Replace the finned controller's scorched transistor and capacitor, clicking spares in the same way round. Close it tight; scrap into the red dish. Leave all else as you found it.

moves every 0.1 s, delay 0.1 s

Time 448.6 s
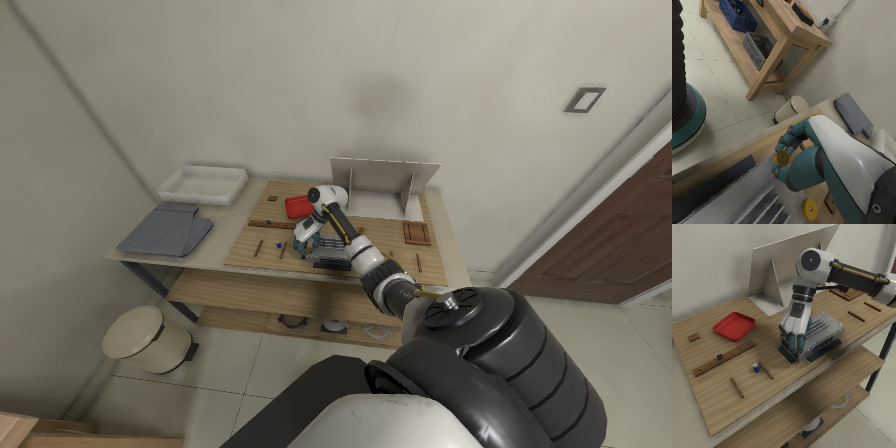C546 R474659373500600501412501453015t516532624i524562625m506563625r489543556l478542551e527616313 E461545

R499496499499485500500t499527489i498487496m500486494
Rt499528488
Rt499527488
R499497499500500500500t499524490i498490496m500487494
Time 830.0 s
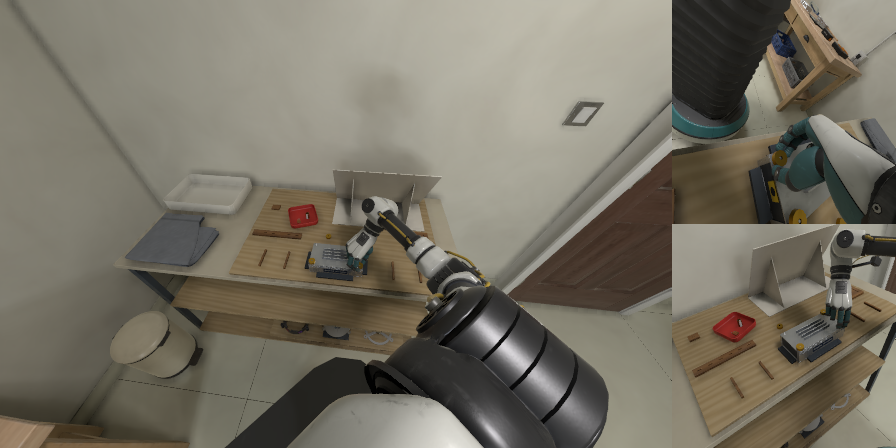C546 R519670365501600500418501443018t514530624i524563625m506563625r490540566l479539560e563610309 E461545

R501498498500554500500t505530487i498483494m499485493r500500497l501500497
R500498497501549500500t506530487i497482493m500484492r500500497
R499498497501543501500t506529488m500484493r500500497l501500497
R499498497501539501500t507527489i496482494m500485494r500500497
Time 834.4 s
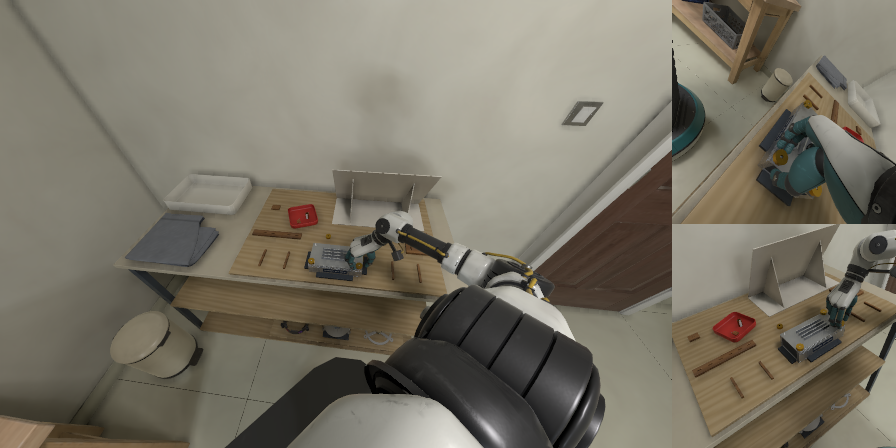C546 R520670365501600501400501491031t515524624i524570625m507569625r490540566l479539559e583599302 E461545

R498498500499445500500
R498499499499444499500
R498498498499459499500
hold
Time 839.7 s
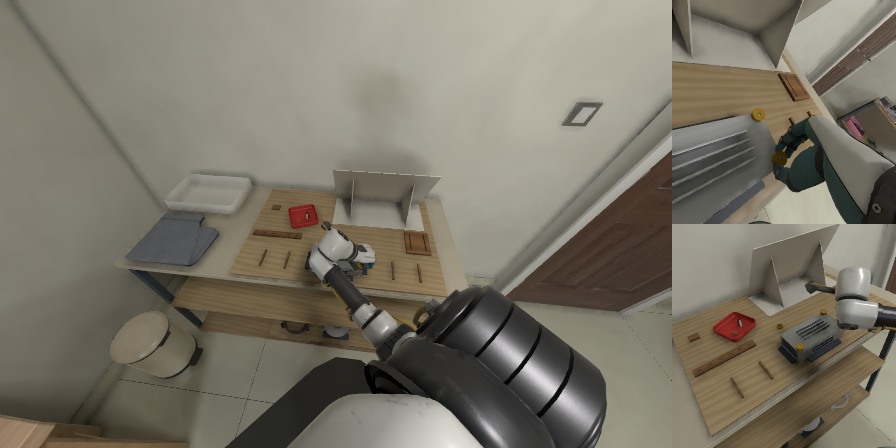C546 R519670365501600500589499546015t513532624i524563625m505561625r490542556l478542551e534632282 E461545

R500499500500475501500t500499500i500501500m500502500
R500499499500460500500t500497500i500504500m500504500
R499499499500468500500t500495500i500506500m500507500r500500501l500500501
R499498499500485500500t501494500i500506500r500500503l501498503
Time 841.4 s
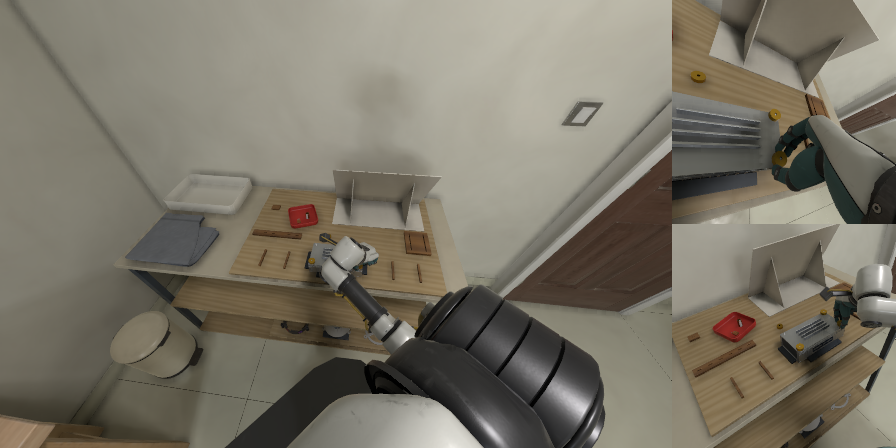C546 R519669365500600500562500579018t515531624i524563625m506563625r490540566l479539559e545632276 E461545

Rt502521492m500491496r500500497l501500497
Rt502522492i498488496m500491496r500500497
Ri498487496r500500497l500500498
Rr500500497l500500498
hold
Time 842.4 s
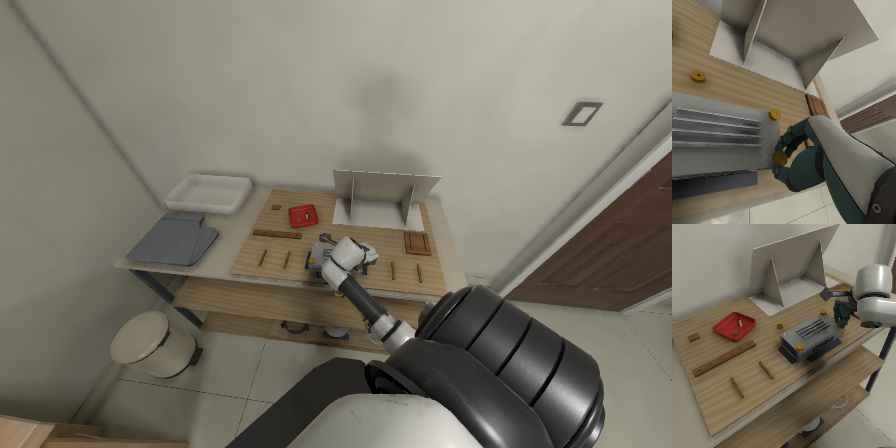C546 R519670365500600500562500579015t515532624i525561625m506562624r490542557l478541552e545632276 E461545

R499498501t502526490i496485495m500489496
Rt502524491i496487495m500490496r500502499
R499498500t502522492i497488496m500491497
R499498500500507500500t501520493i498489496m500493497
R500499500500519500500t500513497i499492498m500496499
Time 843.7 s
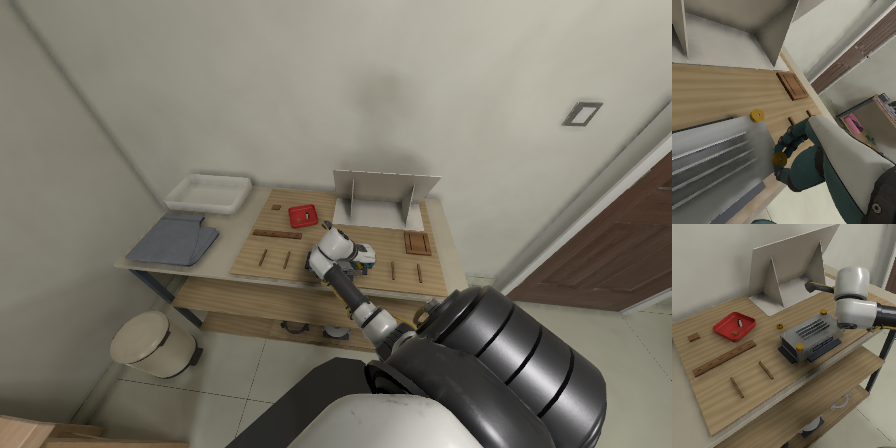C546 R519670365500600500590500543016t511531624i524561626m506561624r490543556l478542551e533632283 E461545

Rt508516495i498491497m500496499
Rt504508498i499495498m500498499
Rt500499500i500499500m500499500
Rt500497500i500502500m500502500
Rt501496500i500504500m500504500
Rt502490500i500512499m500511500r500499502l500499501
Rt503491500r500498505l501497503
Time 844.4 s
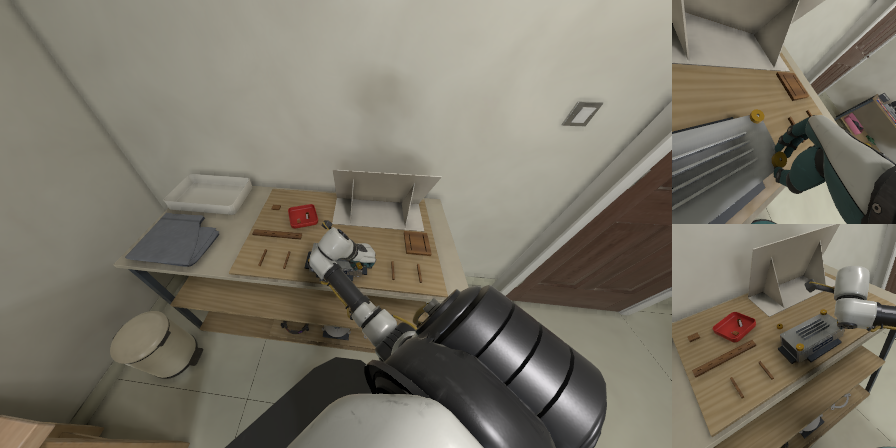C546 R519669365500600500590500543021t511528624i525564626m506563625r490543556l478542551e533632283 E461545

Rt502495500i499507500r500499504l501498505
Rt502499500i499501500r500498506l500499503
R499494499r500499505l500500502
R499484499r500499504l500500502
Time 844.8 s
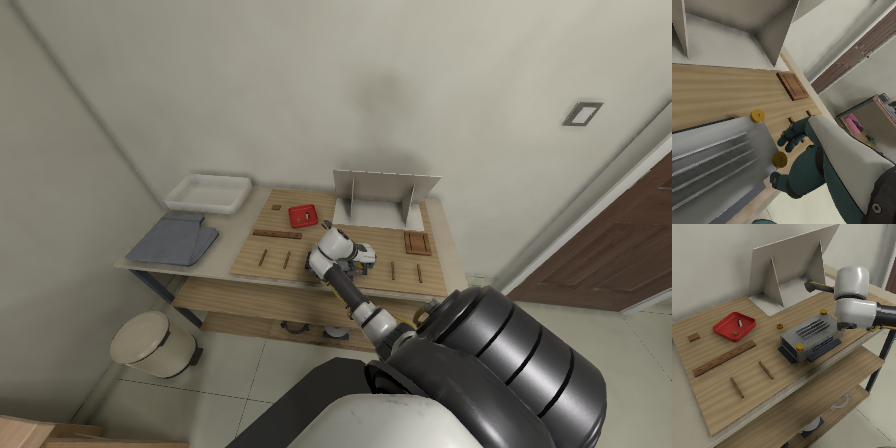C546 R519669365500600500590500543038t514520624i524574625m506573625r490541561l479539555e533632283 E461545

R499479500500499500500
R499483501r500500502l501500502
R496490505500494500500r500500501
R491494512500486500500l500500502
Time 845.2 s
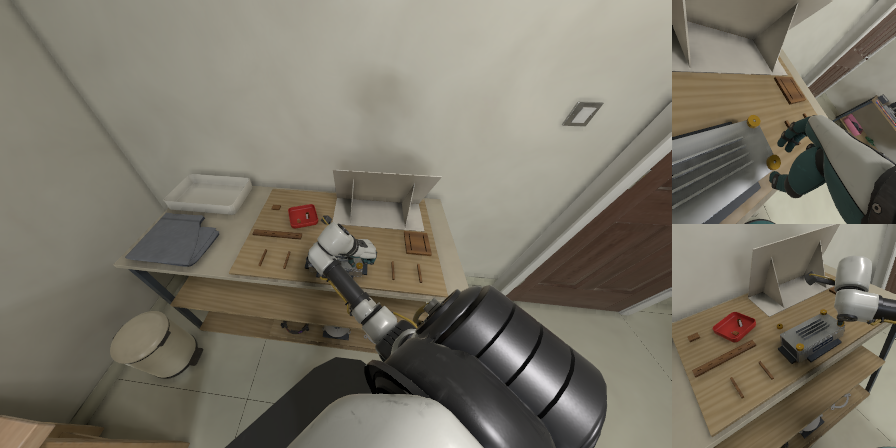C546 R519664365500600500590500544038t515520624i524573625m506573625r490540565l479539557e534632284 E461545

R485496522500476500500
R480498531500467500500
R475498540500459500500
R470499546500452500500
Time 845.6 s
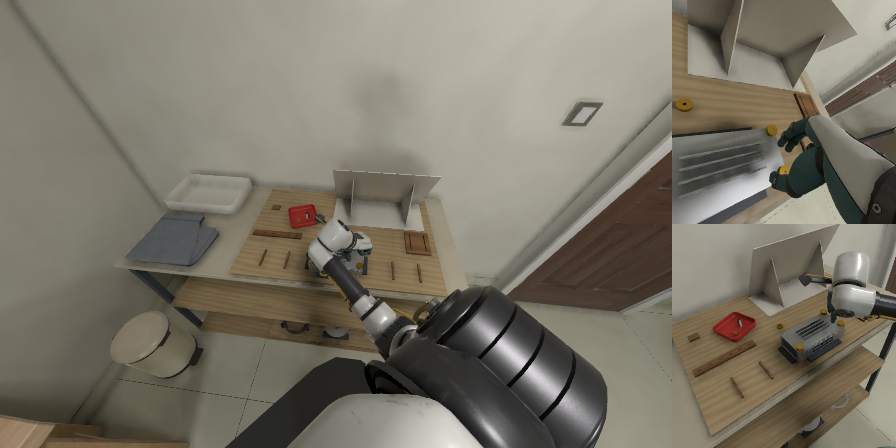C546 R513662375500600499568500573038t515520624i524573625m506573625r490540566l478539559e534630288 E461545

R467499550501447500500
R467499551501446501500
R469498550501448501500
R472498545501453501500
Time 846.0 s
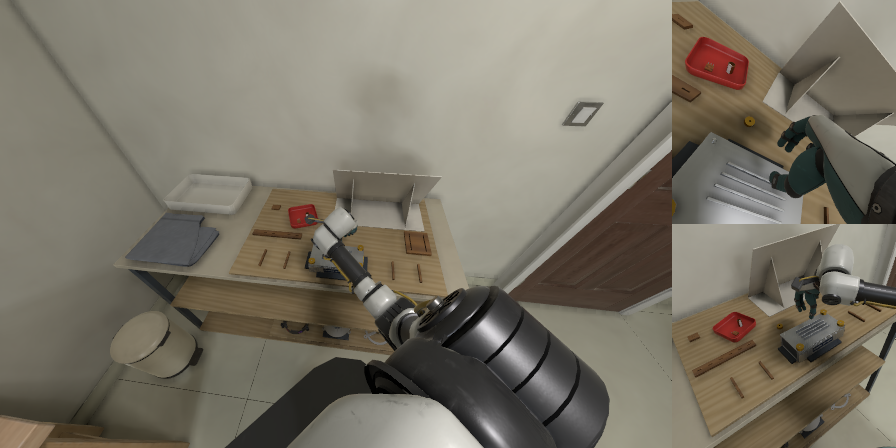C546 R501663395501600499504501600038t515520624i524573625m506573625r490540566l478539559e534624301 E461545

R474501540501457501500
R480513531501466501500
R486526522501476501500
R493531510501488501500
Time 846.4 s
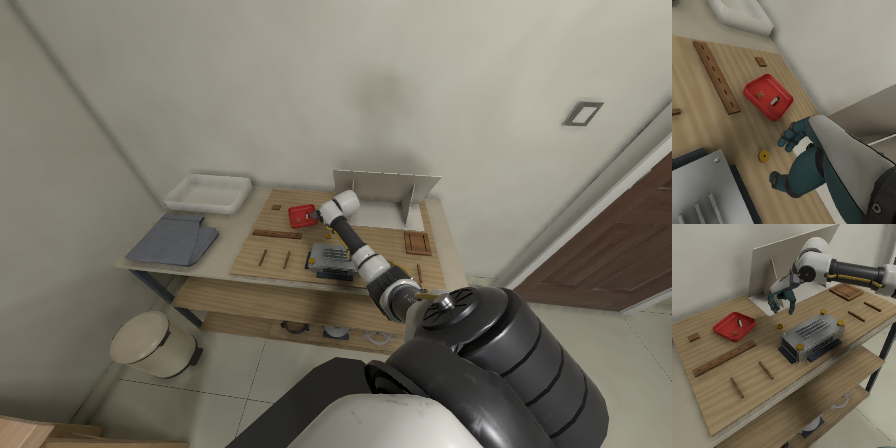C546 R492665409501600499455501590038t515520624i524573625m506573625r490540566l478539559e529617312 E461545

R497525502
R500514498
hold
hold
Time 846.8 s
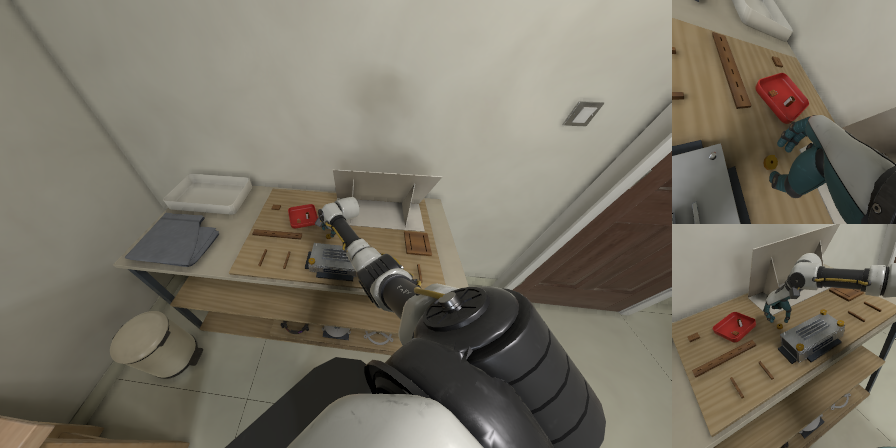C546 R490676411500600499446501584038t515520624i524573625m506573625r490540566l478539559e524614315 E461545

hold
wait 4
R500498498
R500498497
hold
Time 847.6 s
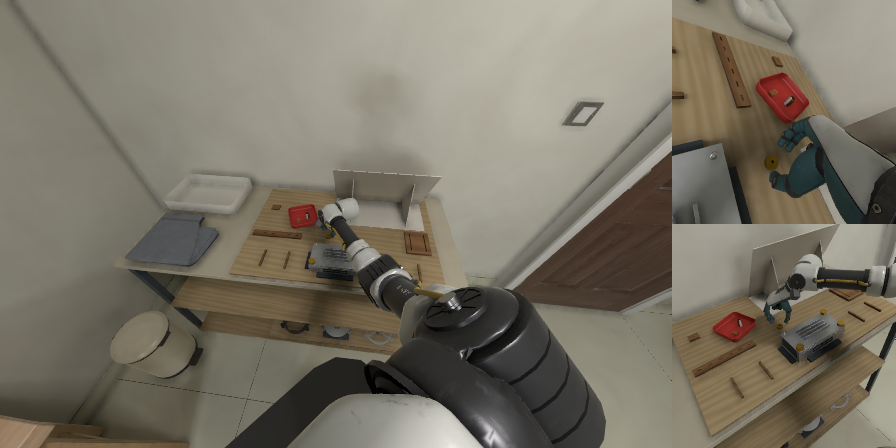C546 R490676411500600500446500584038t515520624i524573625m506573625r490540566l478539559e524614315 E461545

hold
hold
R500505497500499500500
R500512497
R500516497
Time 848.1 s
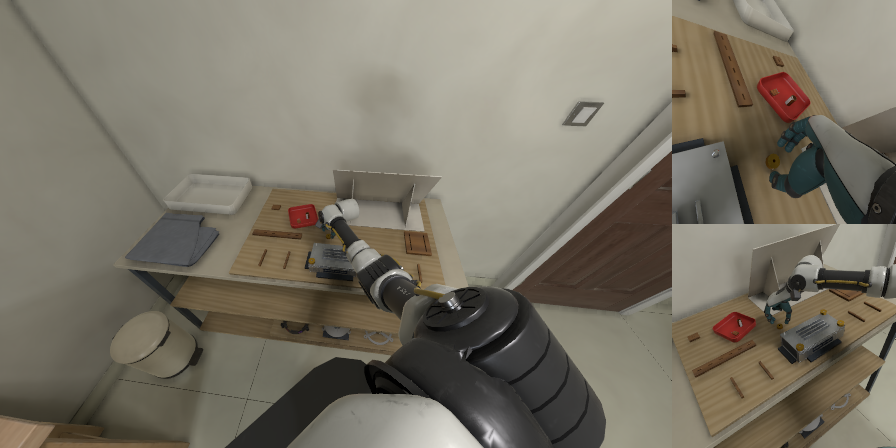C546 R490678411500600500446500584038t515520624i524573625m506573625r490540566l478539559e524614315 E461545

R500512498
R500506498
hold
hold
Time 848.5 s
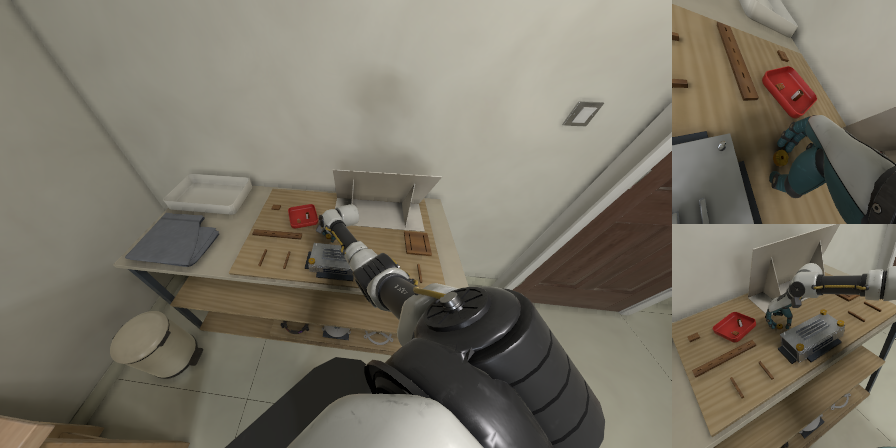C546 R490682411500600500446500584038t515520624i524573625m506573625r490540566l478539559e522613316 E461545

hold
Rt500512500i500489500m500489500
hold
Rt500505500i500495500m500496500
Rt501508498i499496499m500497499r500500499l501500499
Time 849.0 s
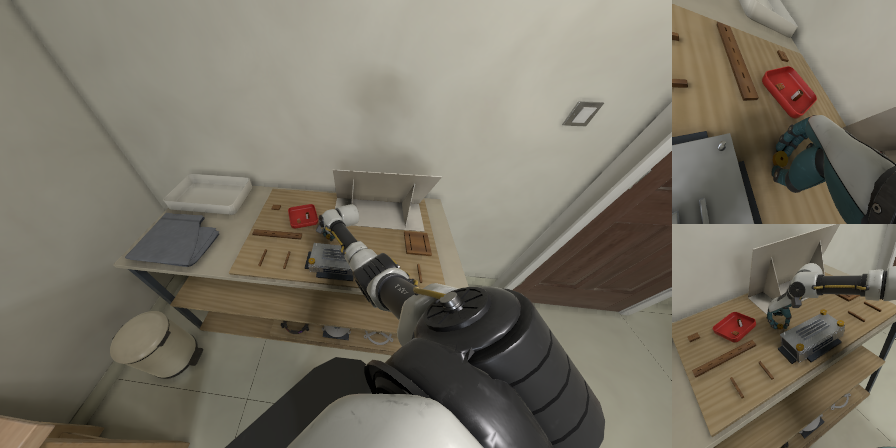C546 R490682411500600500446500584020t515529624i524564625m506564625r490540566l478539559e522613316 E461545

Rt502521493i498491497m500491496r500500497l501501498
Rt504531487i498484495m499485494l501500497
Rt504530487i498483494m499485494r500500497l501500497
Rt503530487i497482494m500484493r500500497l500500498
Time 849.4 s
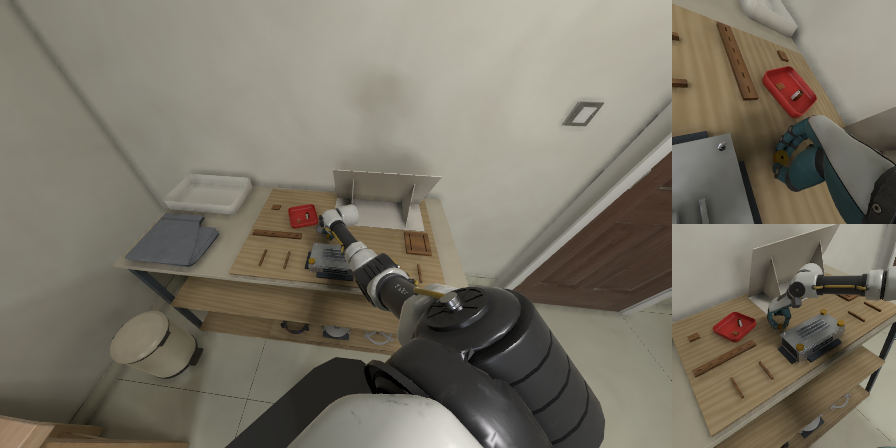C546 R490682411500600500446500584014t516534623i524563625m505563625r490540563l479539556e522613316 E461545

Rr500500497l500500498
Rr500500497l500500498
Rt503529487i498484494m499485493r500500497l500501498
R500496498t502526489i498486495m499487494l500501498
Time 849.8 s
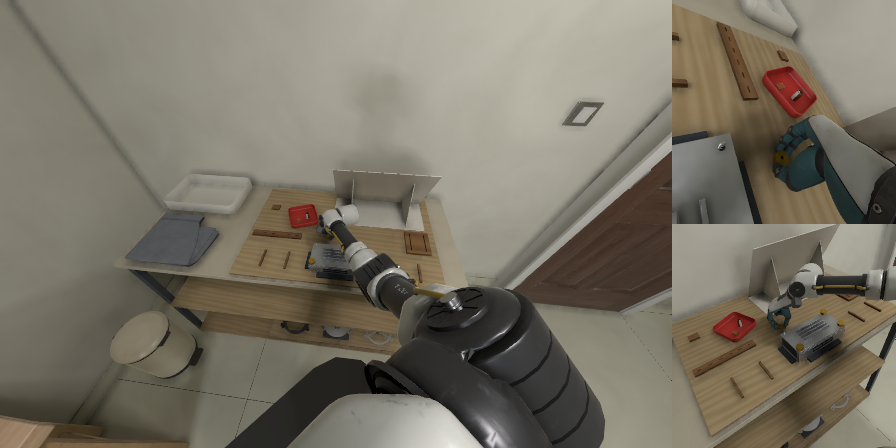C546 R490682411500600500446500584015t515533624i524562625m506563625r490540560l479539554e522613316 E461545

R500485499t502524490i497487495r500501498l500501498
R500471499t501522492i497488496m501488495
R499455498500498500500r500501498l500501499
R497449493500492500500t501522492r499501499l500501499
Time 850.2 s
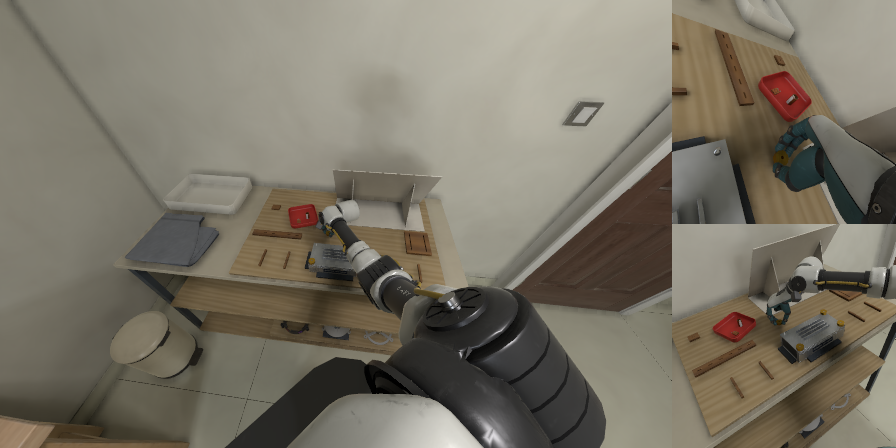C546 R490675411500600500446500584015t515533624i524562625m506563625r490541557l478541552e524614315 E461545

R492461484500475500500t502522492i497489496m500489495
R486479474500458500500t502521492r500501499
R483492469499448500500t502520493i498490497m499490496r500502499
R482496468499446501500i498490496
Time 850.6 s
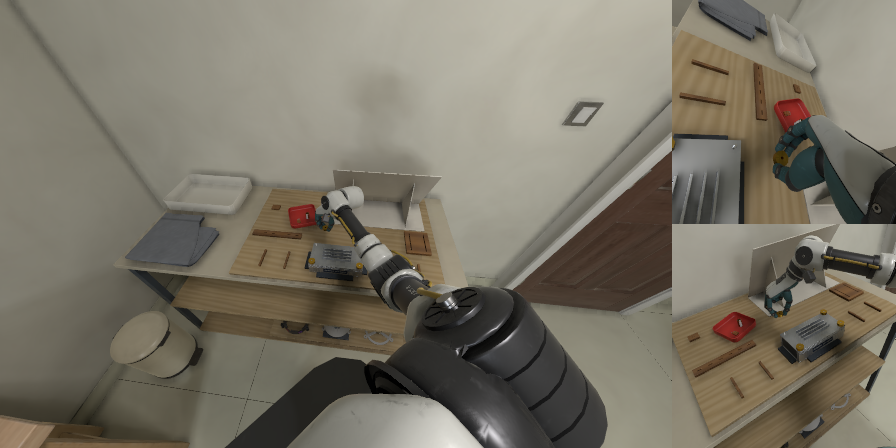C546 R487663404501600500418500557015t515532624i524562625m506563625r490542556l478542551e531614315 E461545

R483497470499448501500t502522492i498489496m500489495
R484498472500453501500
R487500478500465501500t502523491i498488496m500488495
R492503485499478501500t502524490
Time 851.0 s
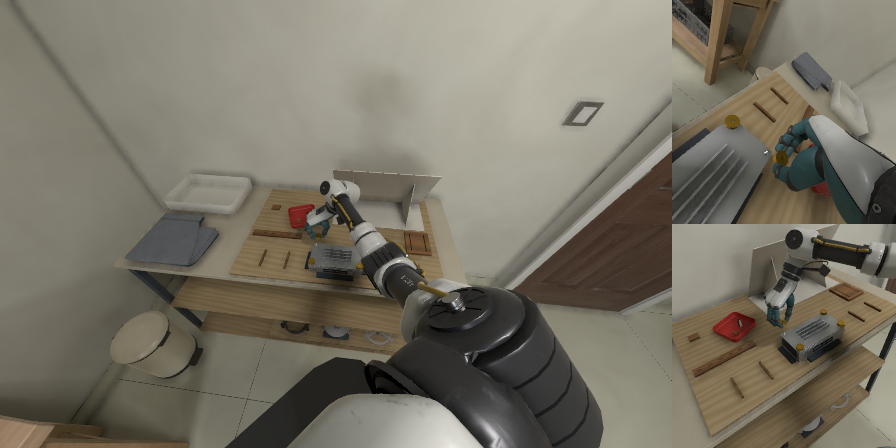C546 R481663393500600501400501493015t515533624i524562625m506563625r490543556l478542551e527609321 E461545

R496502492499489500500
hold
R500498498500499500500t502523491i497487495m500487494
hold
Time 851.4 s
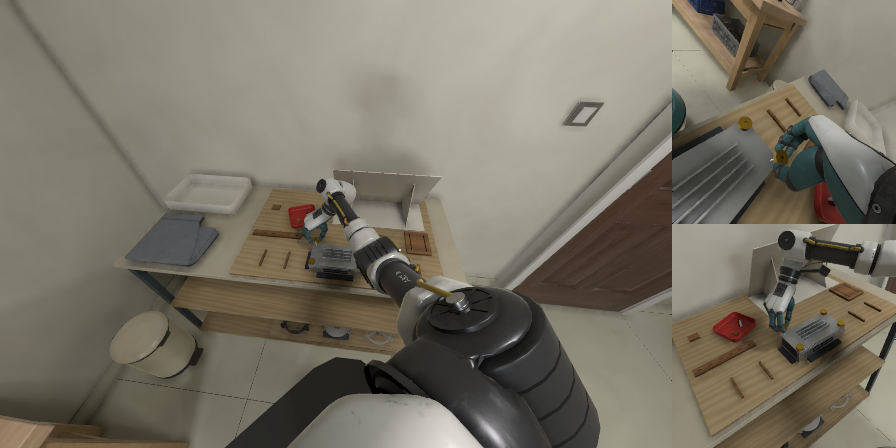C546 R479664391500600500402500479014t515533623i524562625m505563625r490543556l478542551e522606323 E461545

hold
hold
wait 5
R500502497
R500506497
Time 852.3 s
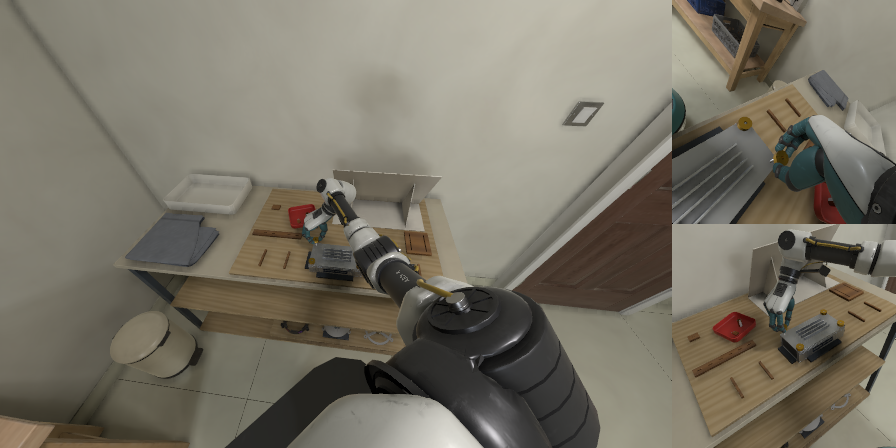C546 R479664391500600500402500479014t515533623i524562625m505563624r490543556l478542551e522606323 E461545

R500508497
R499505498
R499502498
hold
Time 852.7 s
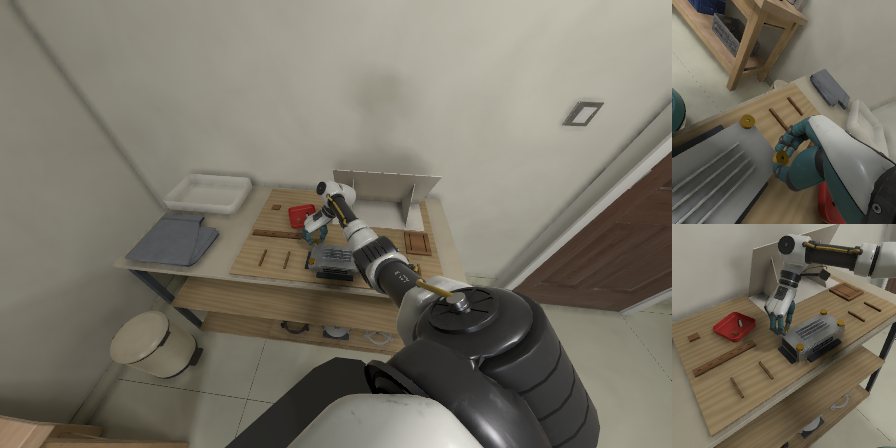C546 R479667390500600500402500479014t515533623i524562625m505563624r490543556l478542551e521606323 E461545

hold
hold
R500500498
R500501498t501523491m501487494
R500501498
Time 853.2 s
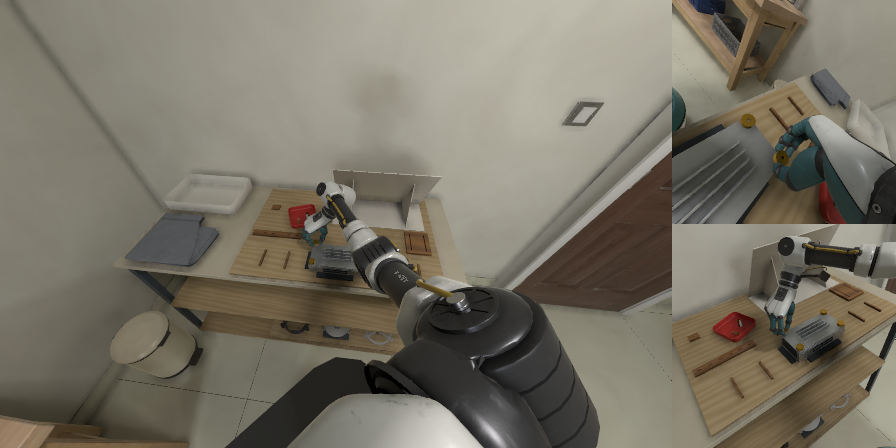C546 R479668390500600500402500479014t515533623i524562625m505563624r490543556l478542551e521606323 E461545

R500500499
R500499498500502500500
R500498498500507500500
R501498498500520500500
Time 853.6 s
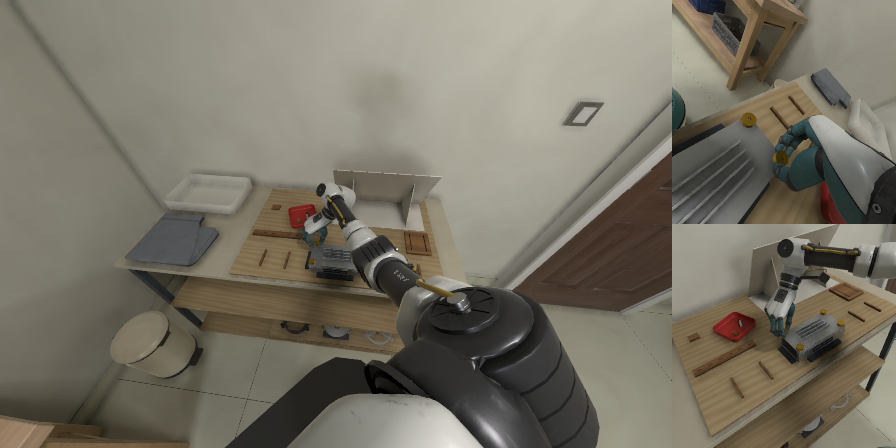C546 R479669390500600500402500480015t515533624i524562625m506563624r490543556l478542551e521606323 E461545

R500498498500533500500
R500498498501543500500
R500498498501547500500
R500498498500550500500
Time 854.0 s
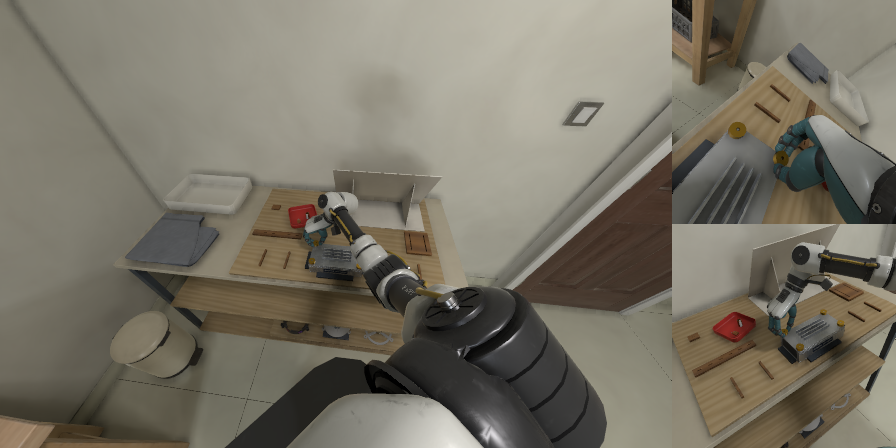C546 R479669390500600500402500519015t514533624i524562625m506563624r490543556l478542551e529616314 E461545

R499498498500551500500
R499498499500552500500
R499498499501553499500
R499498499500553499500
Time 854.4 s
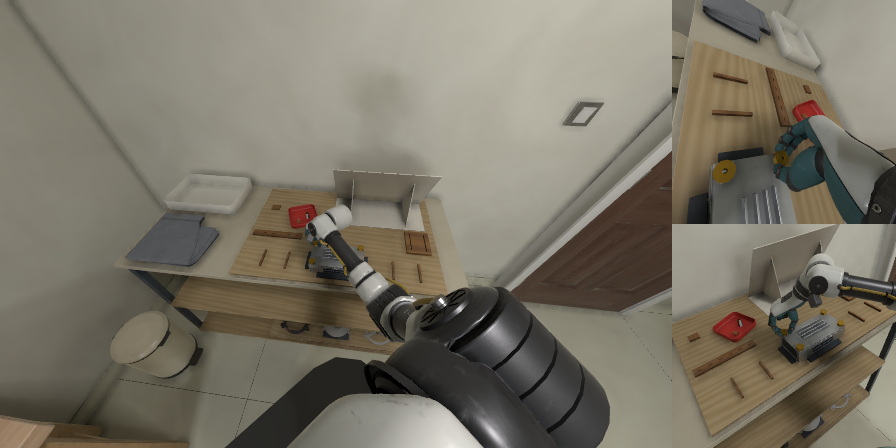C546 R479669390499600499444500583015t513533624i524562625m506563624r490543556l478542551e526626298 E461545

R499498499500554499500
R499499499500554499500t504523491
R499498499500554499500
R500498499500553499500
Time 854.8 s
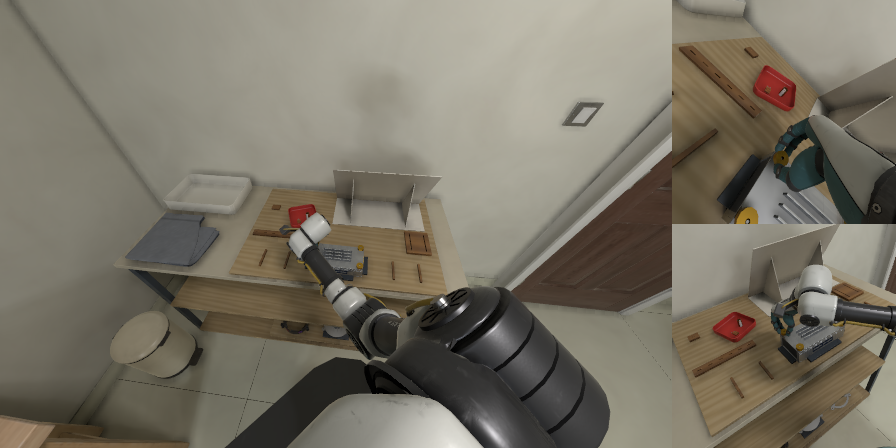C546 R478669390499600500505500600015t513533624i524562625m506563624r490543556l478542551e514626294 E461545

R500498499500553499500
R500498499500551499500
R500498499500545500500
R500498499500539500500
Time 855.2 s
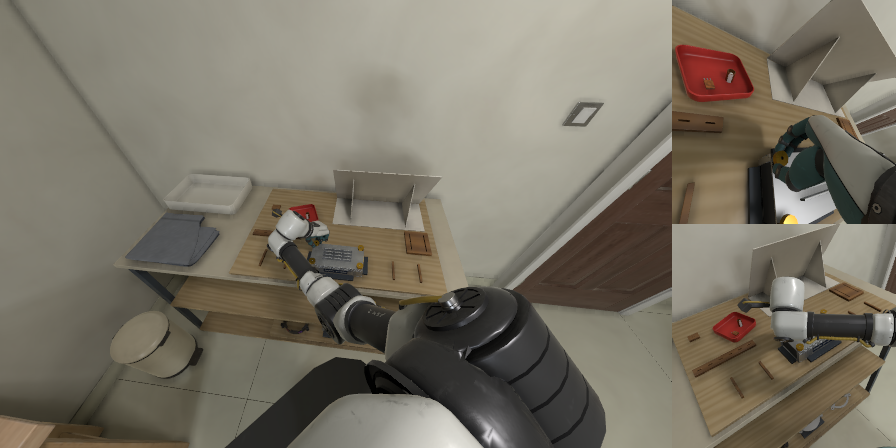C546 R478669391500600500570500571015t514532624i524562625m506563624r490543556l478542551e499618301 E461545

R500498499500531500500
R500498499500518500500t504525490
hold
R500498499500501500500
